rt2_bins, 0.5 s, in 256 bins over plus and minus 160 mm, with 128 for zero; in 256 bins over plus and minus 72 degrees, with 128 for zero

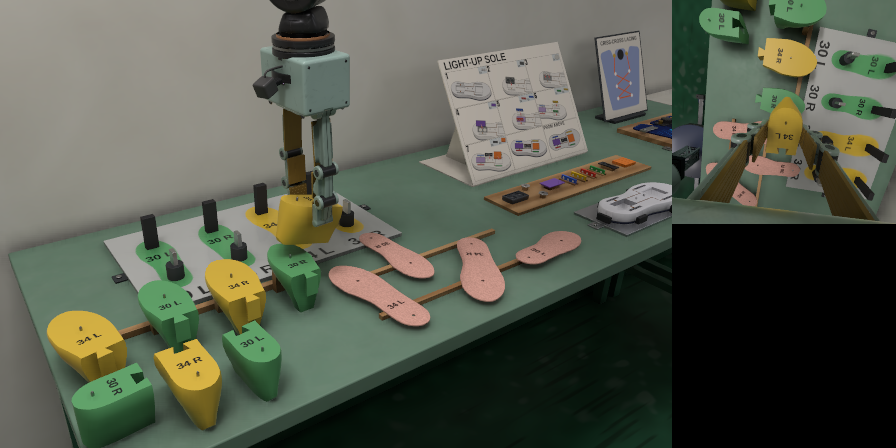R 566 -678 155, -2 -1 -100, 4 -100 1, 59. Camera 1027 97 570, -49 -75 -45, -83 55 0

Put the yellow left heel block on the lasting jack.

0 111 79 128 120 135 189 183
